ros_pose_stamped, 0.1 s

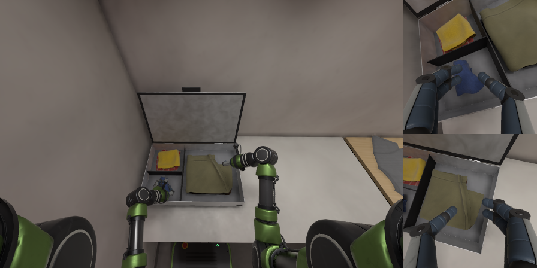R 498 -161 272, 48 14 -87, 32 -95 2, 46, tips 0 -32 146, 12 31 147, -12 31 147. L 405 202 146, 64 0 -77, -36 -88 -30, 28, tips 0 23 145, 12 -22 147, -12 -22 147. Base. Head 0 52. Camera 107 0 1003, 62 0 -79, 0 -100 0
right_pose: {position: {x: 0.4975, y: -0.1608, z: 0.2724}, orientation: {x: -0.952, y: -0.159, z: -0.258, w: 0.031}}
right_gripper: {position: 0.0456}
right_thumb: {thumb_x: 0.0000, thumb_y: -0.0320, thumb_z: 0.1457}
right_index: {index_x: 0.0115, index_y: 0.0307, index_z: 0.1466}
right_middle: {middle_x: -0.0115, middle_y: 0.0307, middle_z: 0.1466}
left_pose: {position: {x: 0.4047, y: 0.2024, z: 0.1461}, orientation: {x: -0.912, y: 0.227, z: -0.331, w: 0.085}}
left_gripper: {position: 0.0283}
left_thumb: {thumb_x: 0.0000, thumb_y: 0.0233, thumb_z: 0.1454}
left_index: {index_x: 0.0115, index_y: -0.0220, index_z: 0.1466}
left_middle: {middle_x: -0.0115, middle_y: -0.0221, middle_z: 0.1465}
base: {forward: 0.0000, left: 0.0000, turn_left: 0.000}
head: {pan: 0.002, tilt: 0.906}

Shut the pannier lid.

right_pose: {position: {x: 0.5332, y: -0.1420, z: 0.3094}, orientation: {x: -0.924, y: -0.222, z: -0.307, w: 0.057}}
right_gripper: {position: 0.0460}
right_thumb: {thumb_x: 0.0000, thumb_y: -0.0316, thumb_z: 0.1456}
right_index: {index_x: 0.0115, index_y: 0.0311, index_z: 0.1466}
right_middle: {middle_x: -0.0115, middle_y: 0.0311, middle_z: 0.1465}
left_pose: {position: {x: 0.3934, y: 0.1920, z: 0.1464}, orientation: {x: -0.917, y: 0.228, z: -0.316, w: 0.081}}
left_gripper: {position: 0.0281}
left_thumb: {thumb_x: 0.0000, thumb_y: 0.0233, thumb_z: 0.1453}
left_index: {index_x: 0.0115, index_y: -0.0219, index_z: 0.1467}
left_middle: {middle_x: -0.0115, middle_y: -0.0220, middle_z: 0.1466}
base: {forward: 0.0001, left: 0.0000, turn_left: 0.000}
